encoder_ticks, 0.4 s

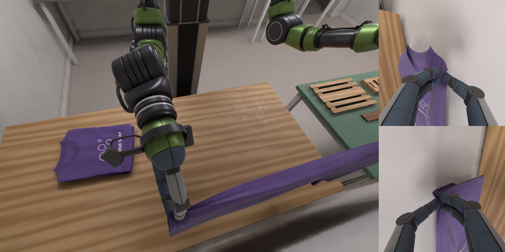R joints 10 38 83 23 -39 157, 857 -311 1347, 70 0 -71, -71 -11 -70, 0, tips 0 -11 145, 12 5 146, -12 6 146. L joints 10 38 83 23 -39 156, 859 311 1347, 70 0 -71, 71 -11 70, 0, tips 0 7 144, 12 -7 146, -12 -7 146. Torso joints 844. Base. Camera 892 -325 1663, -49 22 -84, 29 95 8
2161,2481,2995,2306,1607,3830,0,0,-11,145,12,5,146,-12,6,146,2160,2483,2988,2306,1610,3828,0,0,7,144,12,-7,146,-12,-7,146,844,0,0,2048

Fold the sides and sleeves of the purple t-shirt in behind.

2162,2476,3001,2307,1605,3829,0,0,19,126,12,-18,132,-12,-18,132,2161,2480,2992,2307,1610,3827,0,0,-23,126,12,18,132,-12,17,133,844,0,0,2048
